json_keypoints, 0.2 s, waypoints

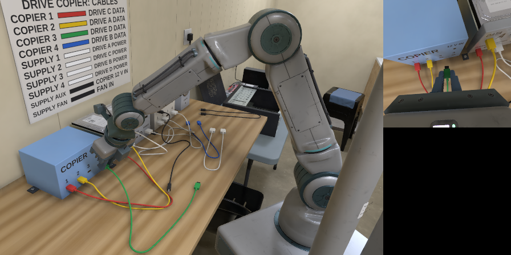R 422 446 76, 43 21 -88, 45 -89 1, 15. Base. Camera -248 565 548, 76 -45 -47, -48 -88 6
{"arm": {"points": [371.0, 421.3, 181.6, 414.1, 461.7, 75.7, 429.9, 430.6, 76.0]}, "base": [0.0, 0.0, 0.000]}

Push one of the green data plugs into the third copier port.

{"arm": {"points": [384.1, 427.8, 154.6, 425.9, 467.4, 48.8, 437.1, 450.8, 48.9]}, "base": [-0.1, 0.0, 0.000]}
